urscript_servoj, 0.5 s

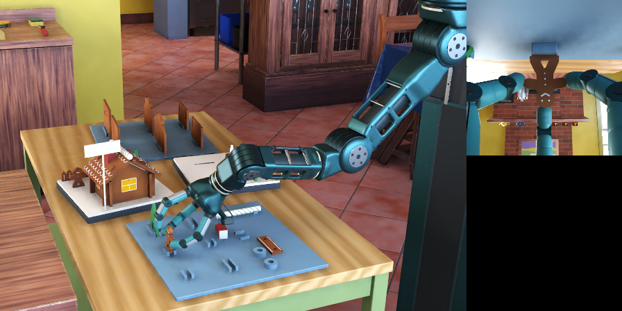R joints 17 40 60 -36 -74 -39, 705 -261 65, 76 -26 -59, 56 72 40, 46, tips 0 -33 152, 30 17 152, -23 13 151. Torso joints 602. Base. Camera 1558 825 783, -65 -67 -36, -72 69 2
servoj([0.2960, 0.7019, 1.0469, -0.6361, -1.2918, -0.6881])
rq_move(176)
set_thumb([0.000, -0.033, 0.152])
set_index([0.030, 0.017, 0.152])
set_middle([-0.023, 0.013, 0.151])
set_torso([0.602])
set_base([0.000, 0.000, 0.0000])

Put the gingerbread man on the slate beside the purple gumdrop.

servoj([0.3627, 0.6604, 1.4086, -0.5809, -1.5244, -0.9150])
rq_move(201)
set_thumb([0.000, -0.027, 0.150])
set_index([0.024, 0.014, 0.150])
set_base([0.000, 0.000, -0.0002])
